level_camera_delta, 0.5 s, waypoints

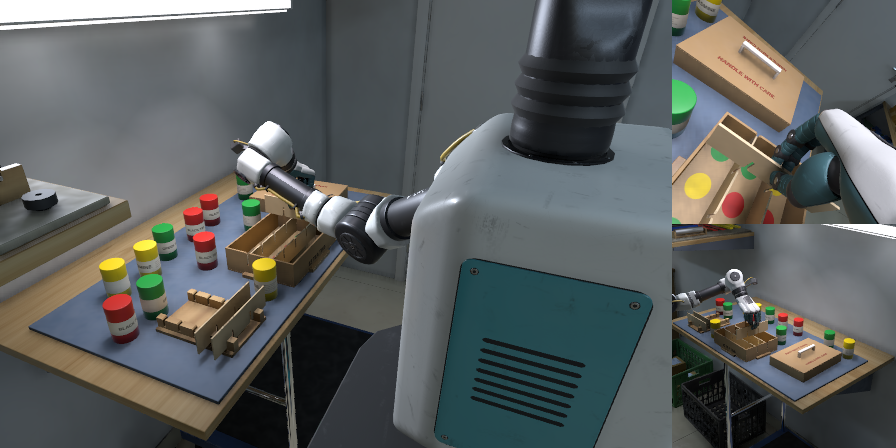R -105 473 1019, 2 100 4, 38 -4 92, 0, tips 16 39 124, 23 53 125, 7 52 125, -10 43 56, -22 42 51. Base. Camera 603, 0 46 89, 100 -1 0

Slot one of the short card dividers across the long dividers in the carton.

R503500504500502500500t501512496i499495498m498494497r500499500l501499501 B500500500
